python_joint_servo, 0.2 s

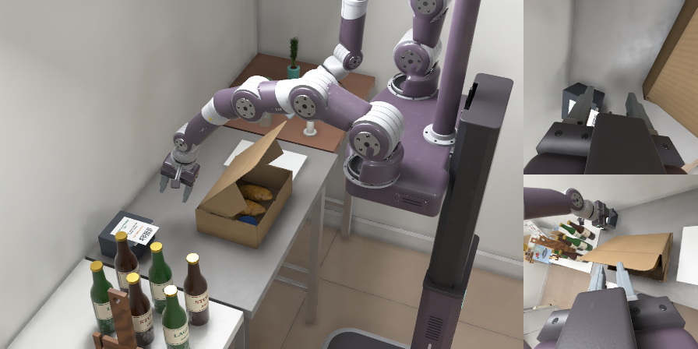R joints 4 -5 64 118 -53 -51 37, 368 -73 346, 54 58 -61, 37 -81 -45, 22. L joints -5 73 25 41 0 24 -79, 631 138 135, 28 -2 -96, -95 -11 -28, 60. Torso joints 980. Base. Camera -203 1431 1443, 31 -71 -63, -92 -40 0
right.servo_j([0.078, -0.089, 1.123, 2.064, -0.933, -0.889, 0.654])
right.gripper.move(0.022)
left.servo_j([-0.090, 1.271, 0.441, 0.721, -0.005, 0.417, -1.374])
left.gripper.move(0.060)
torso.move(0.980)
base.move(0.000, 0.000, 0.000)

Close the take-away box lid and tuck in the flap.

right.servo_j([-0.040, -0.062, 1.100, 2.024, -0.877, -0.880, 0.708])
left.servo_j([-0.172, 1.396, 0.364, 0.623, 0.042, 0.453, -1.369])
